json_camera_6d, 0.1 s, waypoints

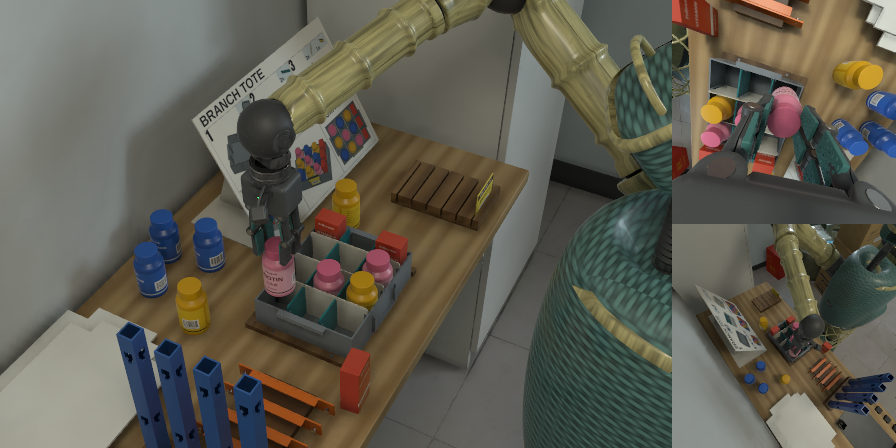R -97 31 1461, 2 74 68, -88 -31 36, 38. Base. Camera 1187, -1 -74 -67
{"arm": {"position": [-0.097, 0.031, 1.461], "rotation": [-0.479, 0.600, -0.641, -0.878, -0.313, 0.363], "gripper": 0.038}, "base": [0.000, 0.000, 0.000]}

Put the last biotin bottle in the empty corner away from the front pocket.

{"arm": {"position": [-0.097, 0.052, 1.480], "rotation": [-0.479, 0.597, -0.644, -0.878, -0.314, 0.361], "gripper": 0.035}, "base": [0.000, 0.000, 0.000]}
